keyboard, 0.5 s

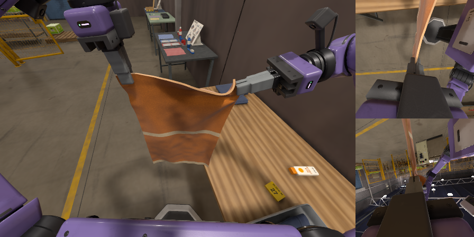R 154 169 249, -93 37 2, -2 0 -100, 3. L -118 145 254, 9 100 0, -2 0 -100, 3. Base. Camera 735, 0 75 66, 100 0 0

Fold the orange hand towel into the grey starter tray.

R> x3 L> d1 x3 B -8 0 3.0
